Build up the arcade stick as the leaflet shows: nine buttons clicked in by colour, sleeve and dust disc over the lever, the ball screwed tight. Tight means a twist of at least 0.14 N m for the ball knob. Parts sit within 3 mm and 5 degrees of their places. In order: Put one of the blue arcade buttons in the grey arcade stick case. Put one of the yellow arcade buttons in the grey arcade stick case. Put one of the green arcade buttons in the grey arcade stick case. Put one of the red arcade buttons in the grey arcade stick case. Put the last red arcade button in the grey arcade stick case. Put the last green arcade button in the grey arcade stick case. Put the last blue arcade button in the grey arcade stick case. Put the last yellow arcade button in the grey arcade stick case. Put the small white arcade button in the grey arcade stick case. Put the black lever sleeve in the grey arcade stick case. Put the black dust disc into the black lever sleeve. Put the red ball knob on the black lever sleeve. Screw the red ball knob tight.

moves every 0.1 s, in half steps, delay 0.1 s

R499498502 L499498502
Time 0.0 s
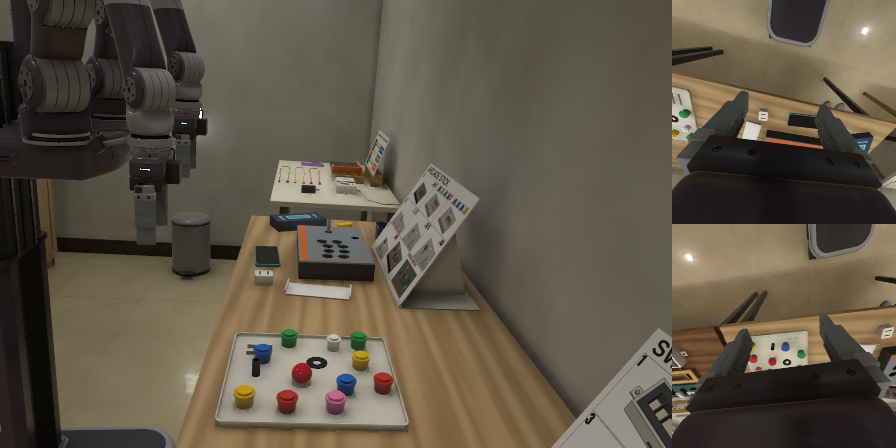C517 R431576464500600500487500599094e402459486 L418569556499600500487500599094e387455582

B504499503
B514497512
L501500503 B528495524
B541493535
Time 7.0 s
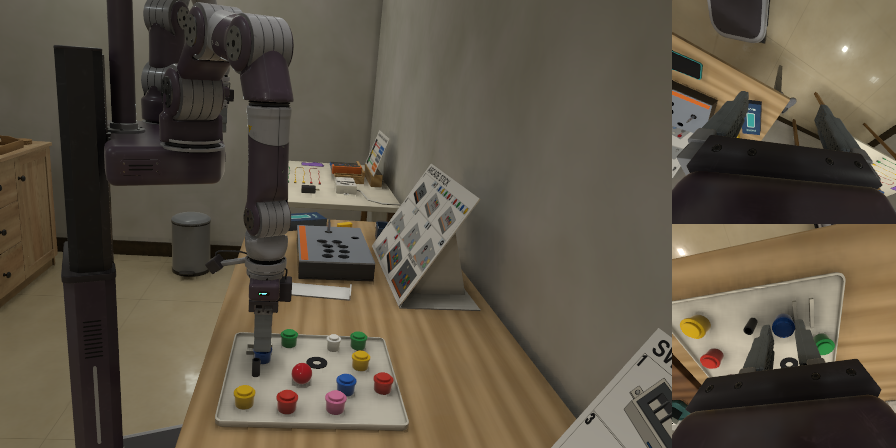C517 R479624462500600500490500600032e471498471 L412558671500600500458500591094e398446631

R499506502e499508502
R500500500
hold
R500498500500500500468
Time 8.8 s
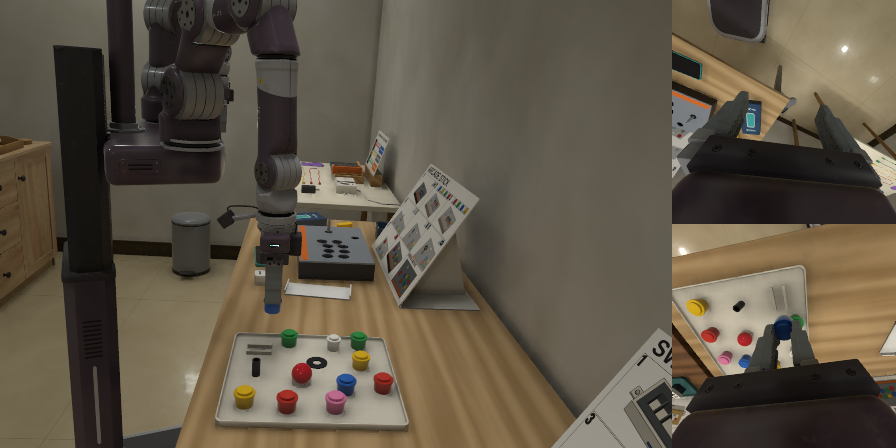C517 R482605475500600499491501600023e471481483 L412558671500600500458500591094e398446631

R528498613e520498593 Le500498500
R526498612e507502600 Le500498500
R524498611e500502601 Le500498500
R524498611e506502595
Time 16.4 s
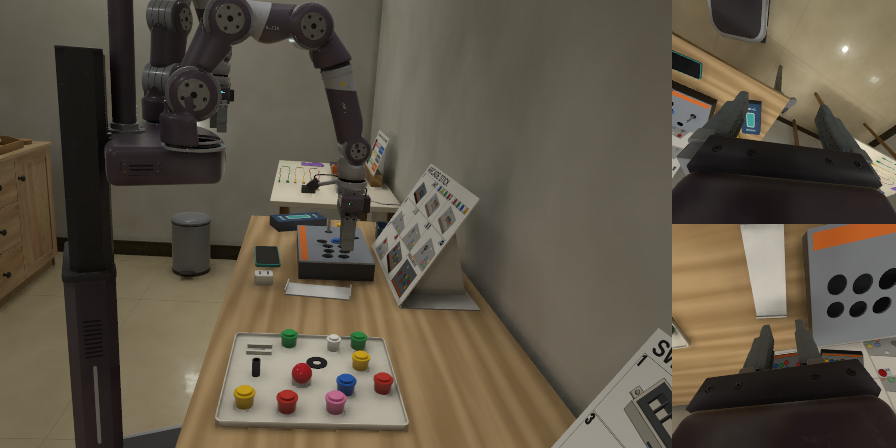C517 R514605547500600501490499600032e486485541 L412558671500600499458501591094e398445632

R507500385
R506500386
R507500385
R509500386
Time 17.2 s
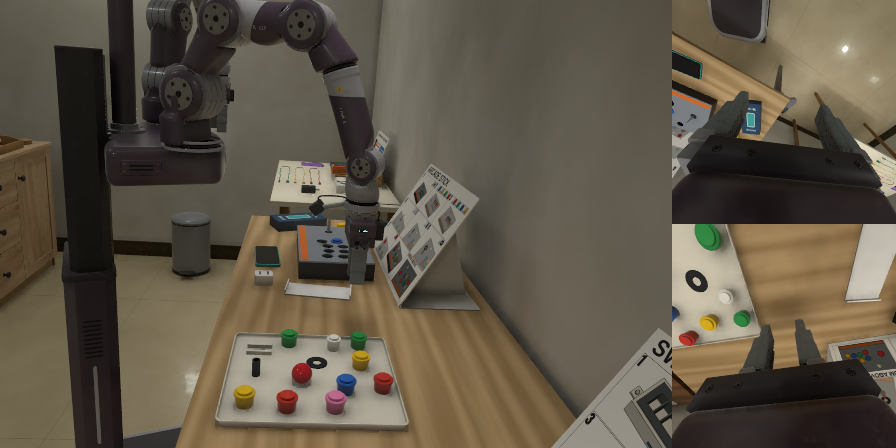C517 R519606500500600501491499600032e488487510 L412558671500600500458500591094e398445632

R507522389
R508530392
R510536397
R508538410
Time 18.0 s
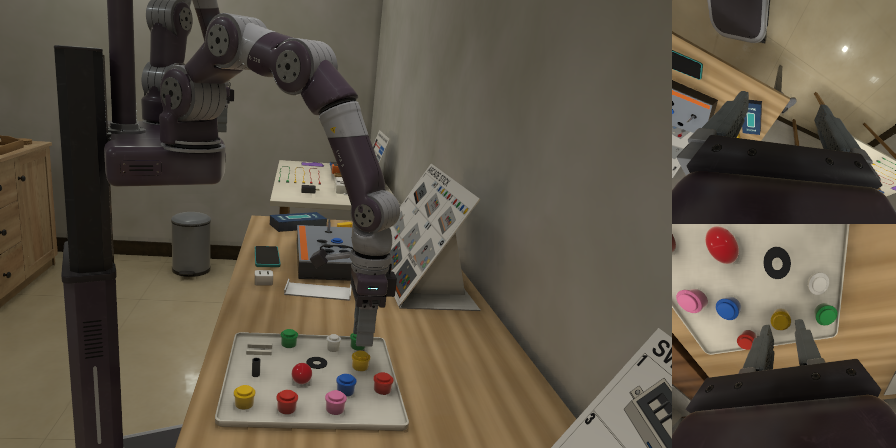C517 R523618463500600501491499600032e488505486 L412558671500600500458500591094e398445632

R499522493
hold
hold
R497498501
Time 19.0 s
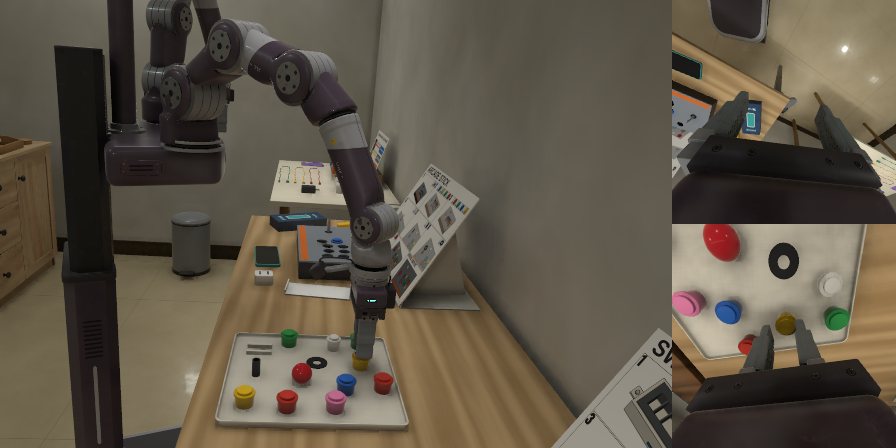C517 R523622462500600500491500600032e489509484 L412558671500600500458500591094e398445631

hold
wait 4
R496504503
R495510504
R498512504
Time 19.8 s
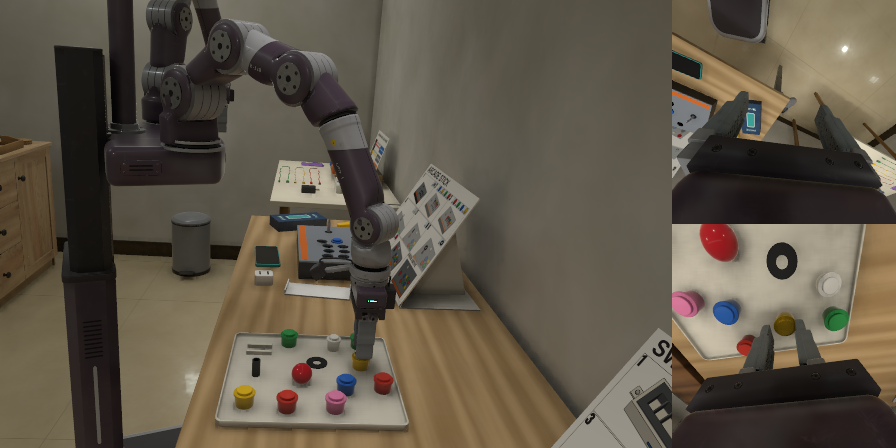C517 R523623462500600500491500600032e489509484 L412558671500600500458500591094e398445631

R499512502
hold
R497500501
R497498501500500500468
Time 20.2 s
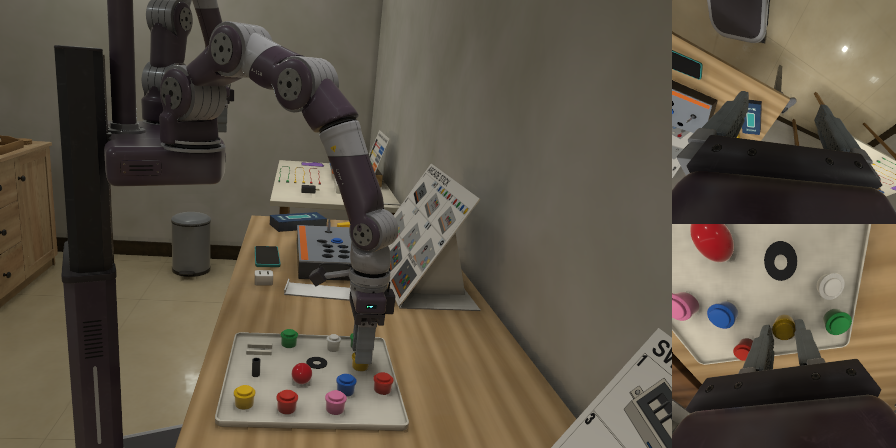C517 R523625462500600500491500600032e489512484 L412558671500600500458500591094e398445631

hold
hold
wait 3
R497486501
R497472501
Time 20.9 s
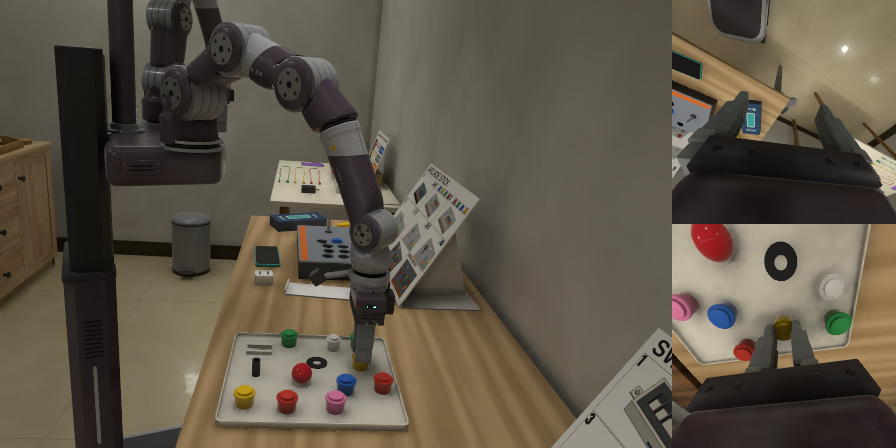C517 R523625462500600500491500600023e489512484 L412558671500600500458500591094e398445631

R498448504
R497430510
R497420528
R496428552
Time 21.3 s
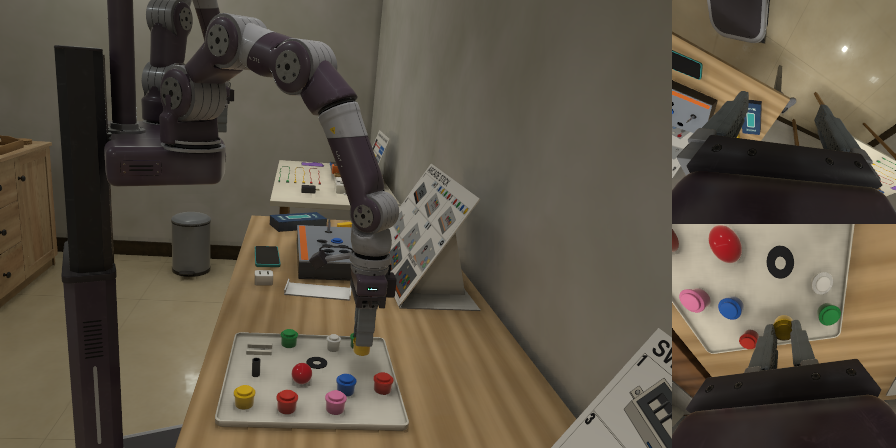C517 R523616463500600500491500600023e488503486 L412558671500600500458500591094e398445631

R495452580
R493476602
R490490612
R491496614
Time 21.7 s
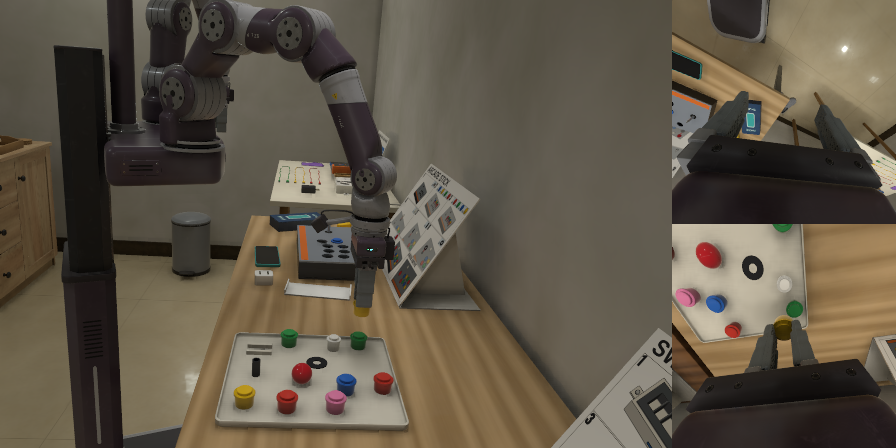C517 R522605478500600499491501600023e487491496 L412558671500600500458500591094e398445631

R491498614
R490500616
R491500614
R491498614
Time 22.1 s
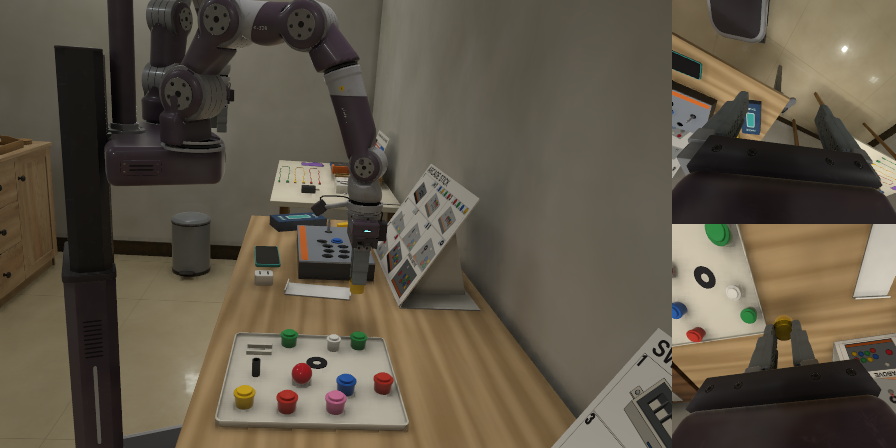C517 R520605502500600499491501600023e488486510 L412558671500600500458500591094e398445631

R491498614
R491498614
R491500614
R489500614
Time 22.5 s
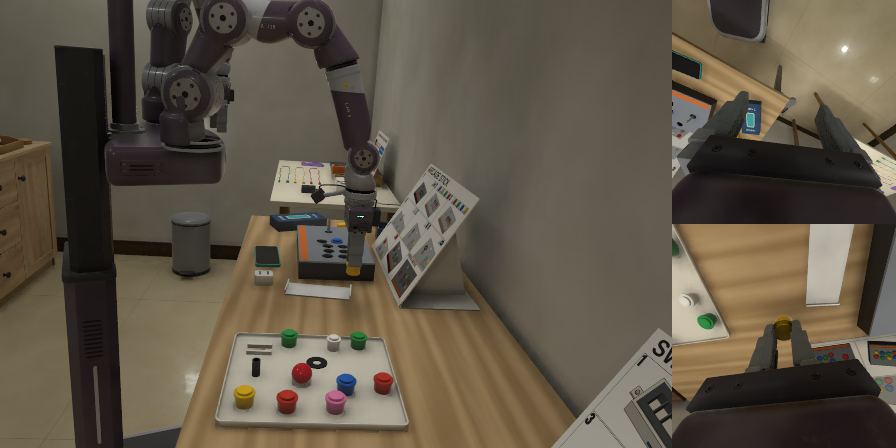C517 R518605526500600499491501600023e488485526 L412558671500600500458500591094e398445631

R489500614
R491500614
R491500614
R492500613
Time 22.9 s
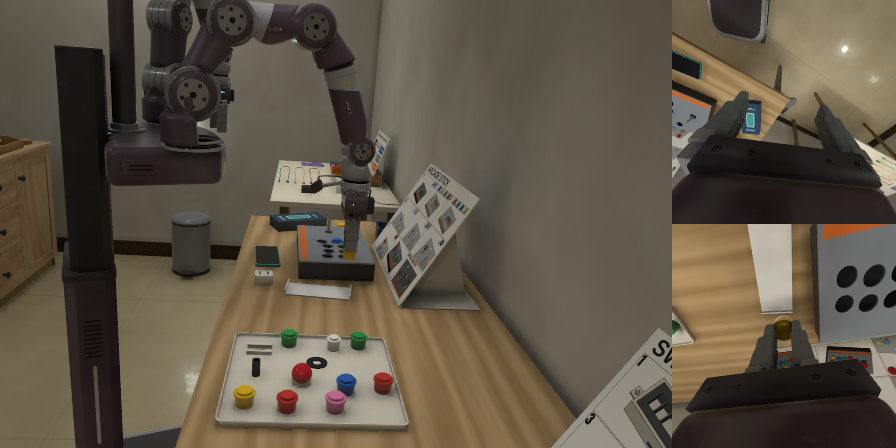C517 R516605550500600499491501600023e487486542 L412558671500600500458500591094e398445631

R489504614
R490504612
R490504607
R492506599
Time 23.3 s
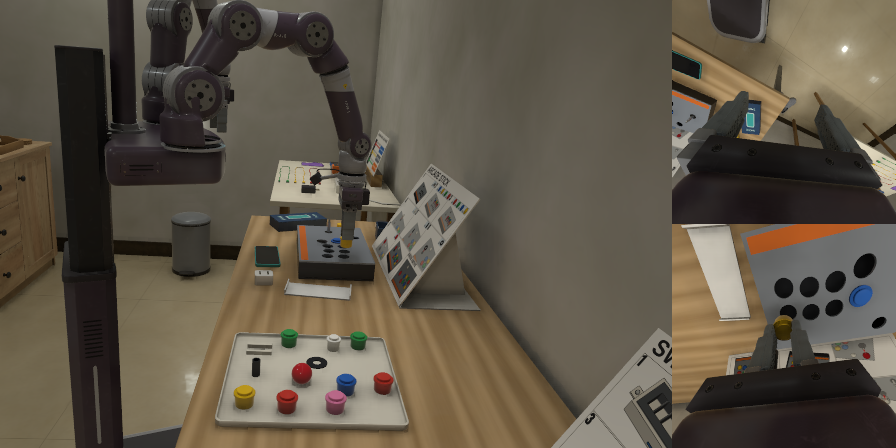C517 R514606574500600499491501600023e484489556 L412558671500600500458500591094e398445631

R493510575
R496512552
R499516529
R498518513
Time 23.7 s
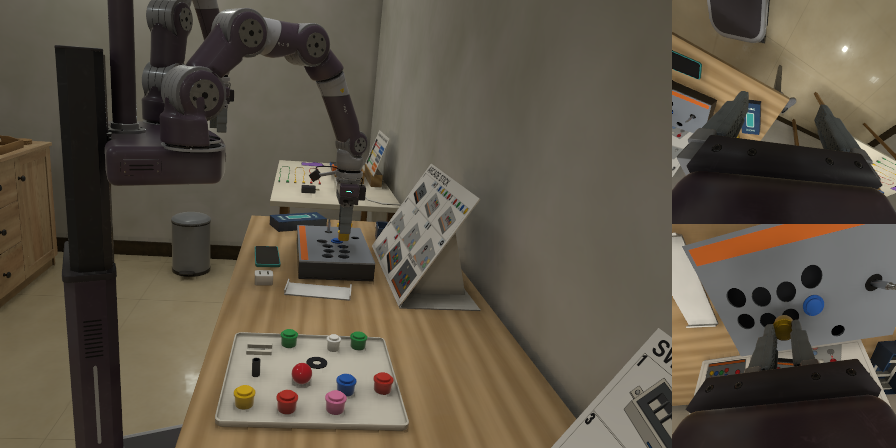C517 R513608591500600499491501600023e483494566 L412558672500600500458500591094e398445631

R498512504
hold
hold
hold
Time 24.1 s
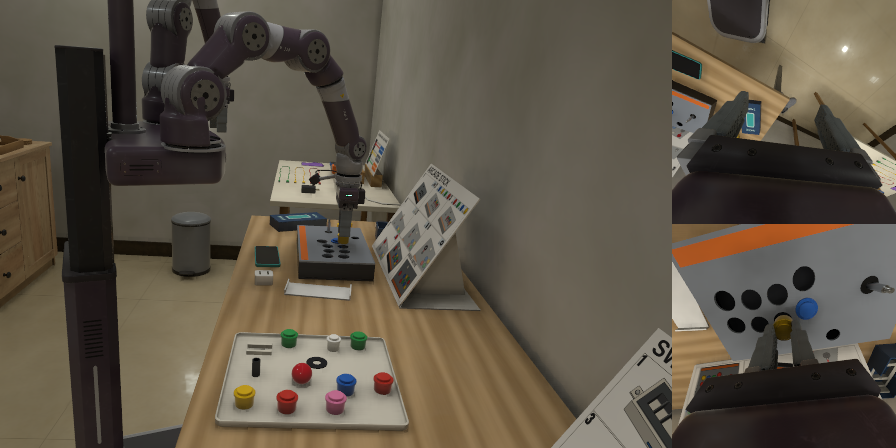C517 R513611593500600500491500600023e483496567 L412558672500600500458500591094e398445631

hold
hold
R498500495
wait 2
R499498497
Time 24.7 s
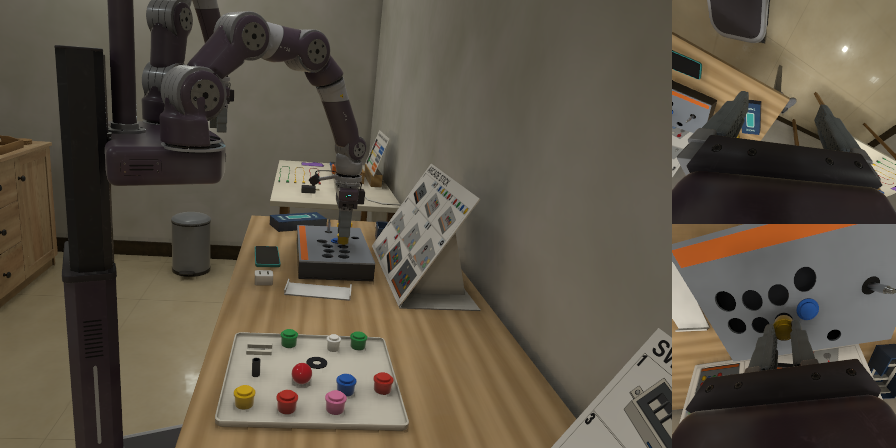C517 R513611593500600500491500600023e483496567 L412558672500600500458500591094e398445631

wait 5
R499504497
R501510498
R501514498
R501514498
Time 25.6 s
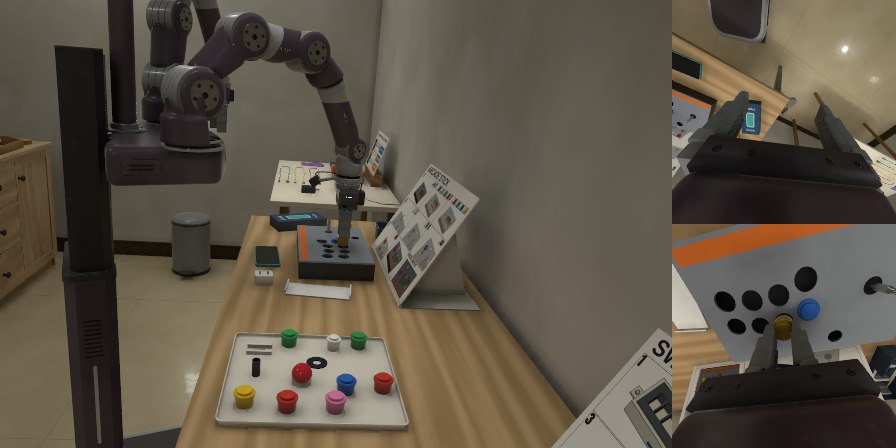C517 R513612592500600500491500600023e483497567 L412558671500600500458500591094e398445631

R499520497
R499526497
R498528499
R498526499
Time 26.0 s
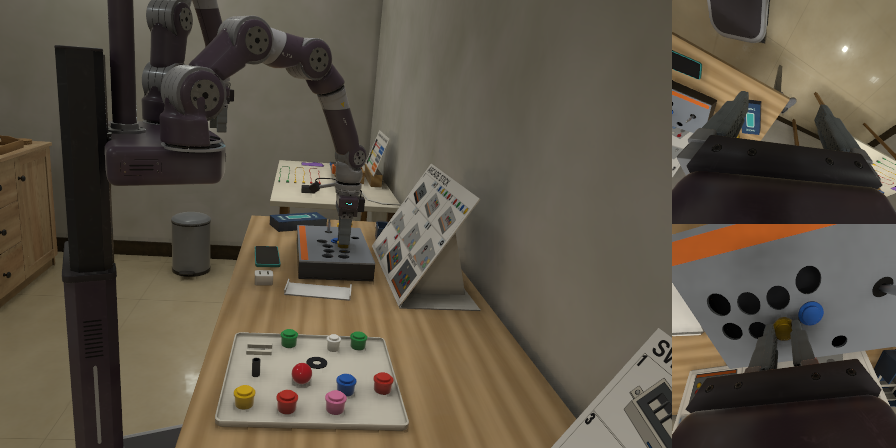C517 R513617592500600500491500600023e484501568 L412558672500600500458500591094e398445631

R499518497
R499516497
R499506497
R499494497
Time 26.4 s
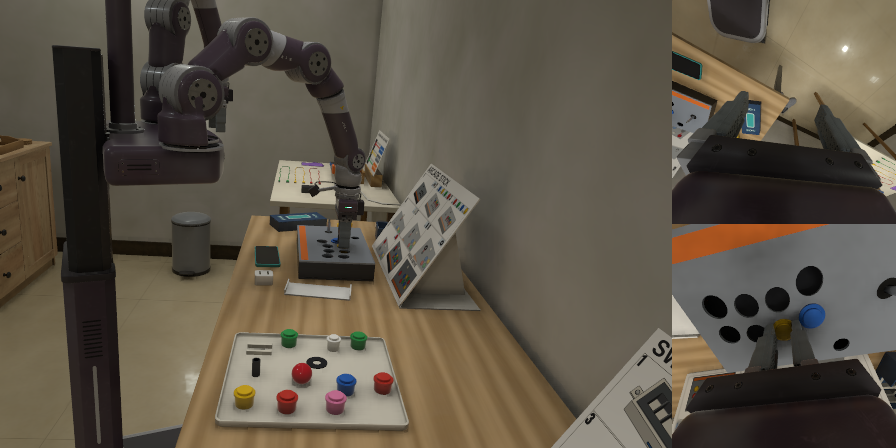C517 R513618593500600500491500600023e485503569 L411558671500600500458500591094e398445632

R499492497
hold
hold
hold
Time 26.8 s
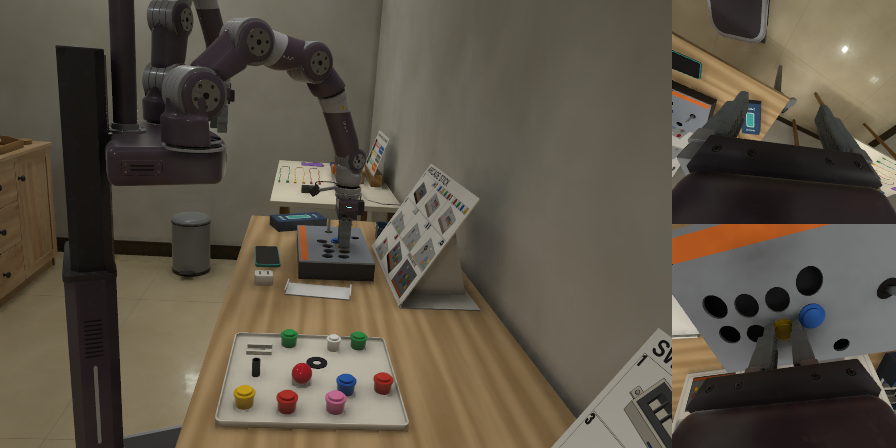C517 R513618592500600500491500600023e485502568 L412558672500600500458500591094e398446631

R499492497500500500510
R499492497500500500505
hold
hold
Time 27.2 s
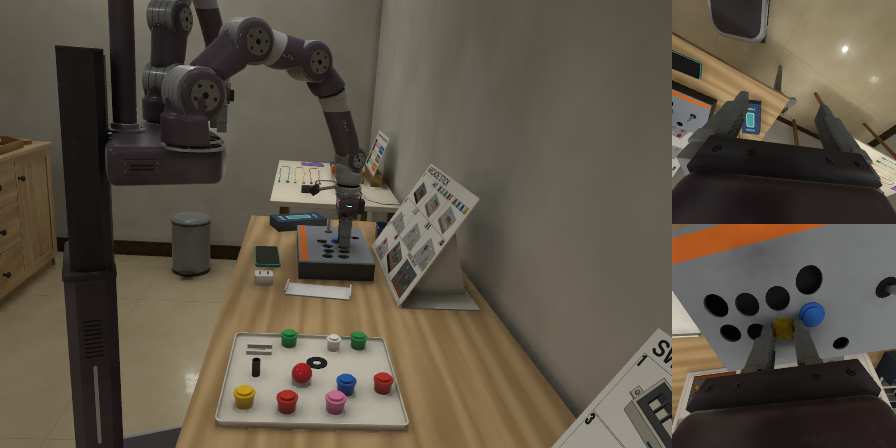C517 R513617592500600500491500600028e484502568 L412558671500600500458500591094e398445631

hold
hold
hold
hold
R498488499
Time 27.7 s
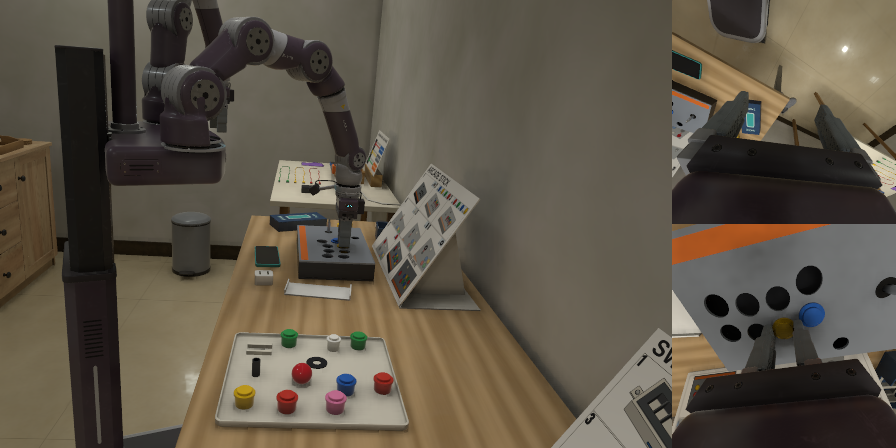C517 R513617592500600500491500600028e484502568 L412558672500600500458500591094e398445631

R497474496
R497454487
R494442472500500500504
R488452444e484450461 Le500498500
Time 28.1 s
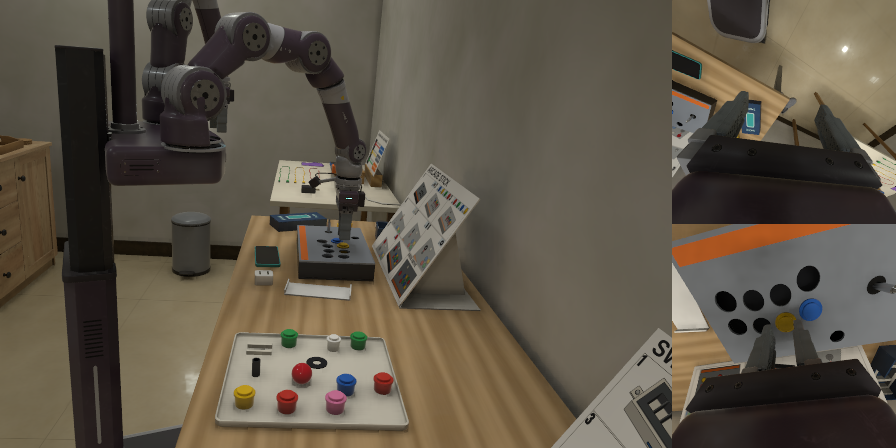C517 R513610591500600500491500600028e483497567 L412558672500600500458500591094e398445631

R479470418
R478486399
R476496389
R474500388
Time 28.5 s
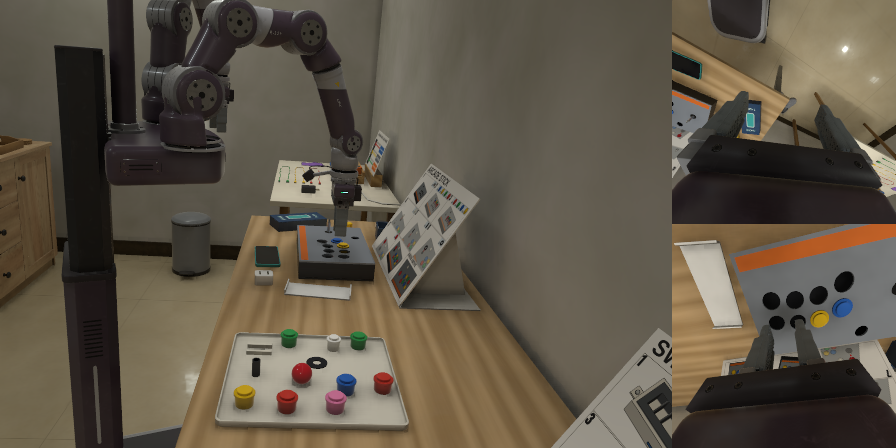C517 R509605574500600501491499600032e481487557 L412558671500600499458501591094e398445632

R475500386
R473498385
R472498387
R473500385
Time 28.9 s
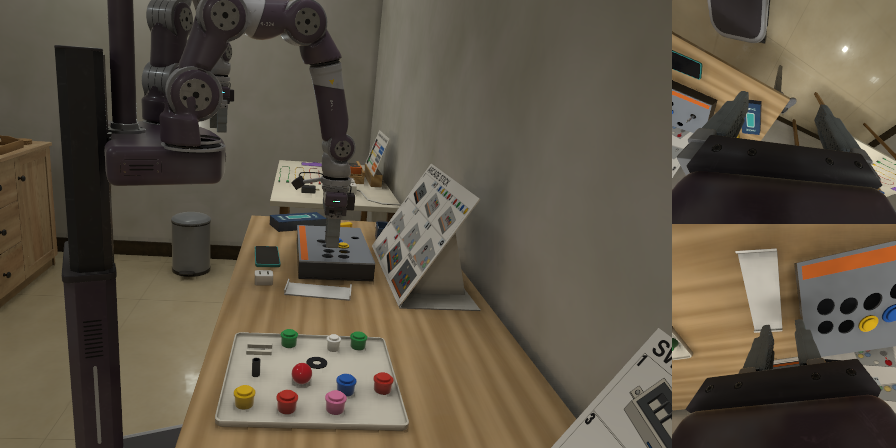C517 R504605550500600501491499600032e482483544 L412558671500600499458500591094e398445632

R475500386
R472500387
R473500385
R474504388497498501500
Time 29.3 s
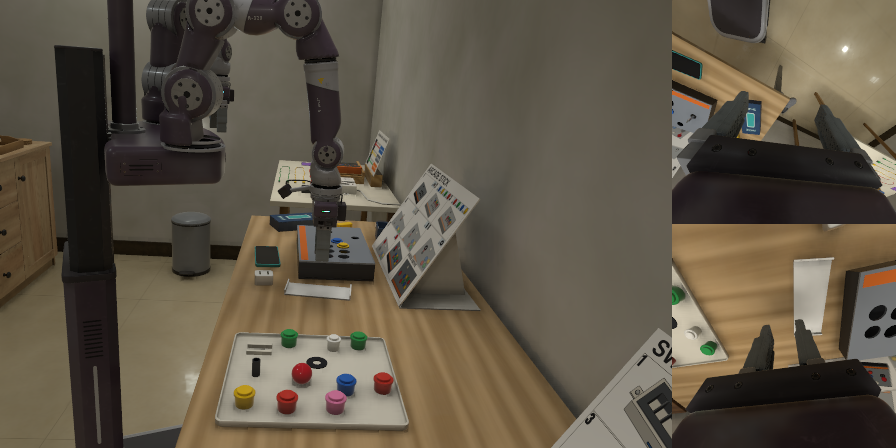C517 R499605527500600501491499600032e481481527 L412558671500600499458500591094e398445632

R474508388
R474514388
R473522390
R472532392
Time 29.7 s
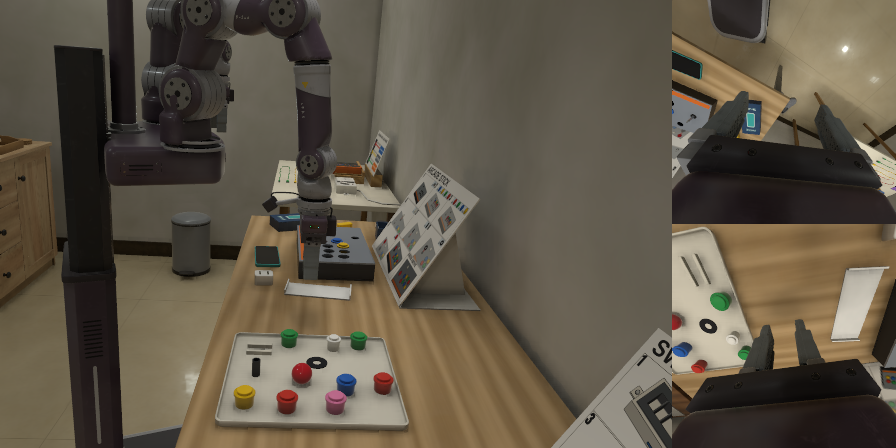C517 R495607504500600501490499600032e479482510 L412558671500600500458501591094e398445632

R476536398
R479536409
R482534426
R485530450
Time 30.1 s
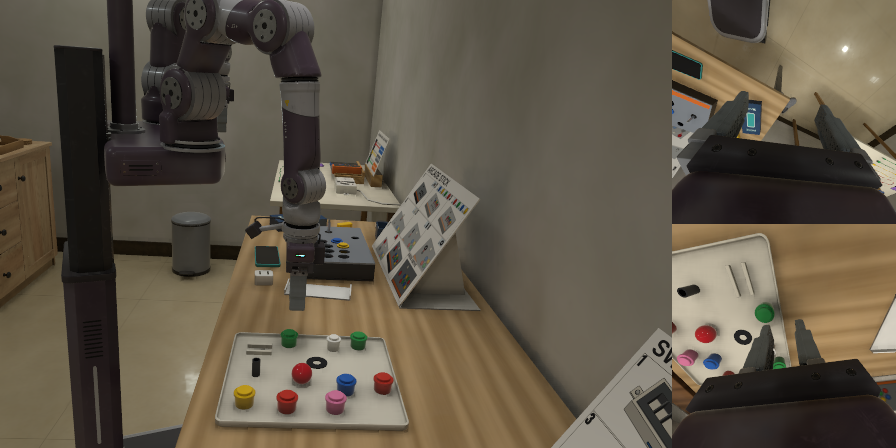C517 R491615484500600501490499600032e477489494 L412558671500600500458500591094e398445632

R491528469
R495526484
R497522492
hold
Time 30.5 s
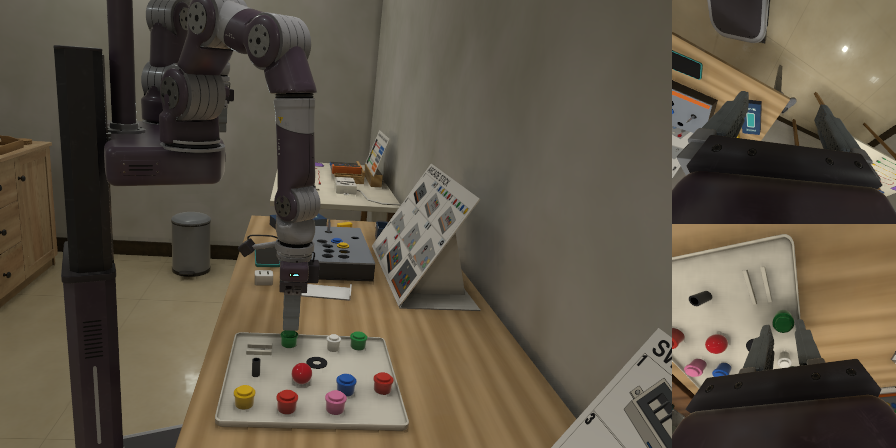C517 R489621478500600501490499600032e476496487 L412558671500600500458500591094e398445632

R498502499
hold
R499500502
hold
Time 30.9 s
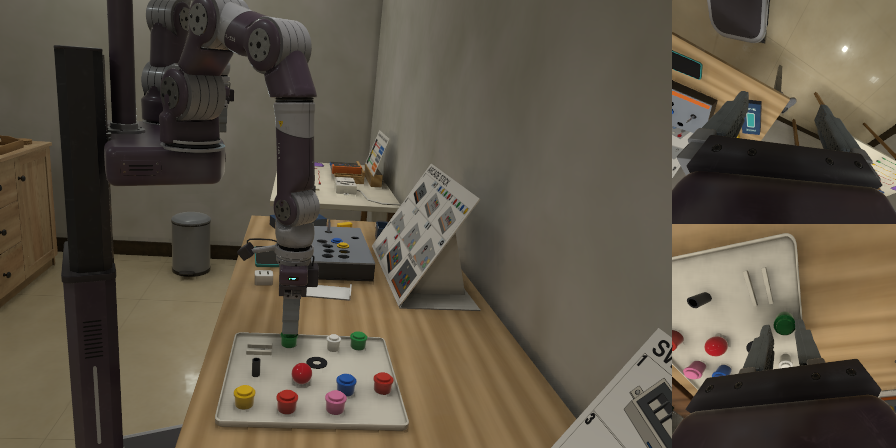C517 R489622478500600500490500600032e477497487 L412558671500600500458500591094e398445632

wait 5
R499498502
hold
hold
hold
R497504501
R497512501
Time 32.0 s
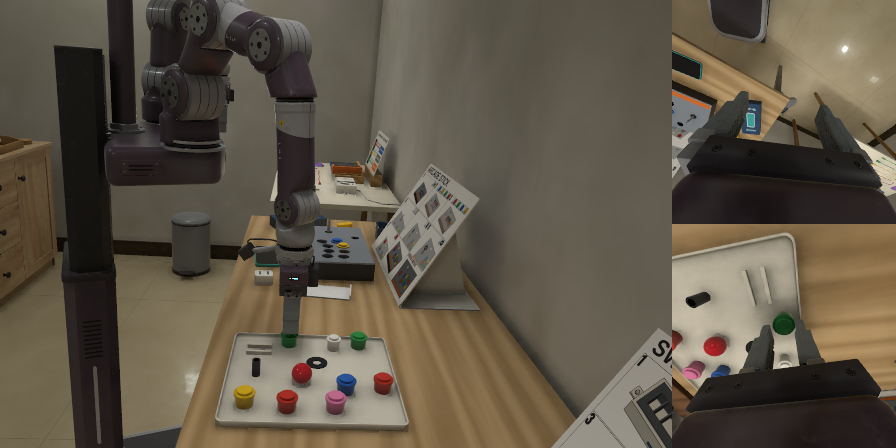C517 R489622478500600500490500600032e477497487 L412558671500600500458500591094e398445632

R497514501
R499512502
R499506502
hold
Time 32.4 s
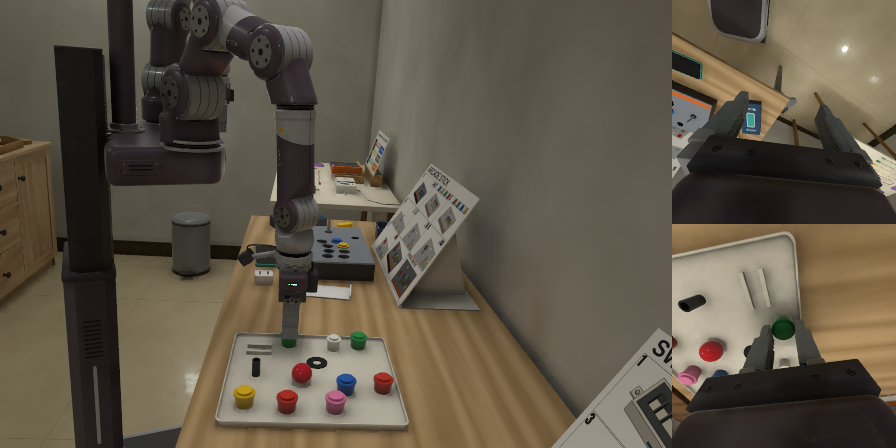C517 R489625478500600500490500600032e478500486 L412558671500600500458500591094e398445632

hold
R497500501500500500468
hold
hold
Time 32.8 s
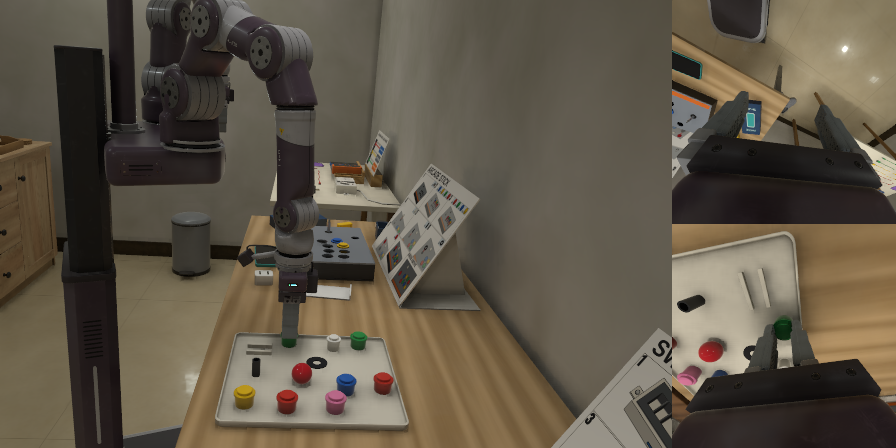C517 R489625478500600500490500600023e478500486 L412558671500600500458500591094e398445632

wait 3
R500488500
R500474500
R499448502
R500428509
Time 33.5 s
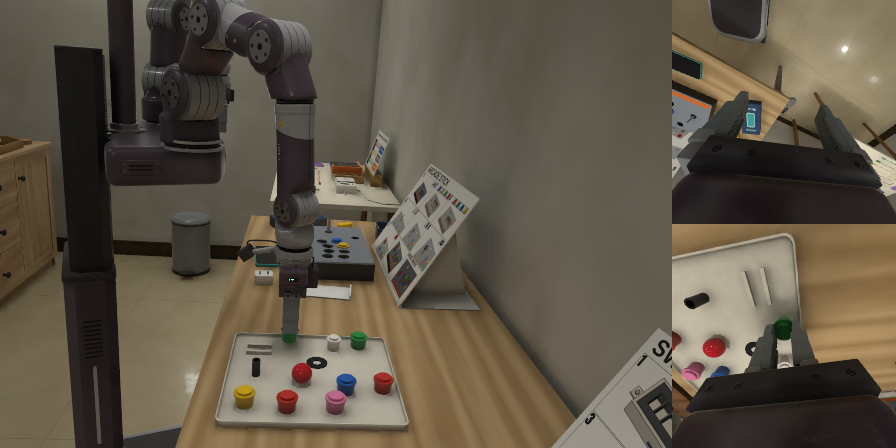C517 R489621478500600500490500600023e477498487 L412558671500600500458500591094e398445632

R506422528500500500500
R514430552
R520454580
R524478602
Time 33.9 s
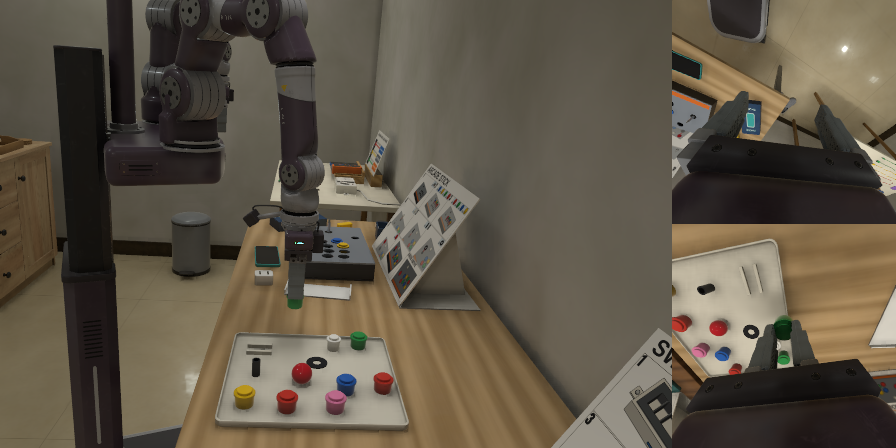C517 R491606486500600499491501600023e474484495 L412558671500600500458500591094e398445632

R527492610
R528496613
R526500612
R528500613
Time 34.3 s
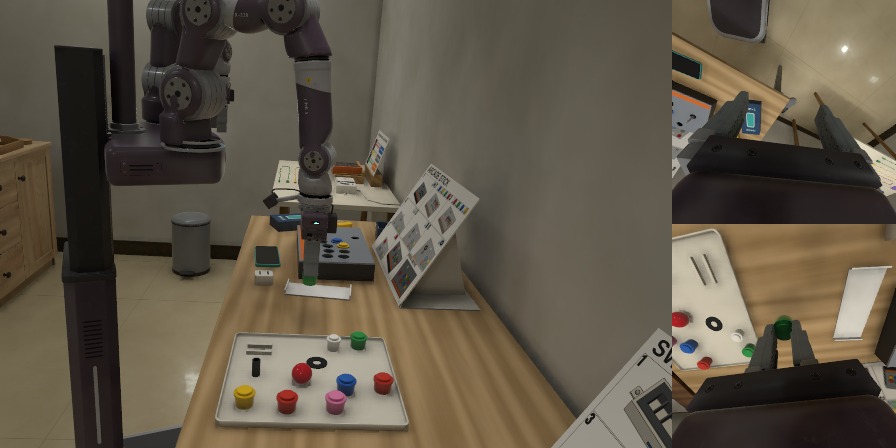C517 R496605508500600499491501600023e479480511 L412558671500600500458500591094e398445632

R527500615
R527500615
R525500614
R526500612
